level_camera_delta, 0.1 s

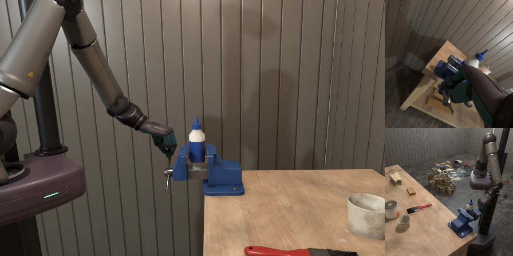R -91 293 916, 24 97 -1, 97 -24 -5, 0, tips 15 46 122, 25 48 125, 5 45 123, -10 44 55, -22 42 50. Camera 393, -1 22 98, 100 3 0

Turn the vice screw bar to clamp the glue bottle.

R501523519500500500501t498497500i500501501m500504502r500498504l501498504
